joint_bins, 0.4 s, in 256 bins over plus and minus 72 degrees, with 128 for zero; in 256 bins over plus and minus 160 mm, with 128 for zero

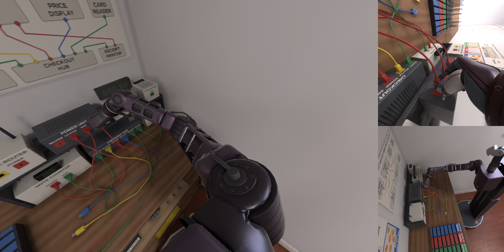R joints 59 31 -38 71 79 -61 -91, 669 -138 217, 70 3 -71, -6 100 -1, 2, tips 15 28 104, 13 48 106, 5 38 53, -9 36 47, -18 35 43. Torso joints 699. Base. Head -52 45. Camera 102 -66 623, 43 -56 -71, -79 -62 0

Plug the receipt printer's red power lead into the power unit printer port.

130 126 128 122 130 127 123 2 127 127 129 128 128 128 128 128 128 128 128 128 128 128 128 128 128 128 128 128 128
